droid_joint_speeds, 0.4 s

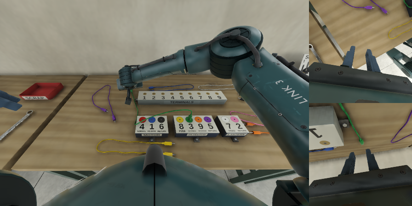R joints 104 -7 -117 76 62 -54 -91, 576 130 79, 68 17 -71, -23 97 1, 29. L joints 146 101 -112 117 105 -105 -18, 324 421 209, 25 -22 -94, -67 -74 0, 30. Torso joints 349. Base. Head 0 46. Camera 110 0 428, 70 0 -72, 0 -100 0

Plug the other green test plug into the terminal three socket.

[-0.01, -0.01, -0.01, -0.01, -0.01, 0.00, 0.00, 0.73, 0.00, 0.00, 0.00, 0.00, 0.00, 0.00, 0.00, 0.73, 0.000, 0.000, 0.000, 0.000, 0.00, 0.00]
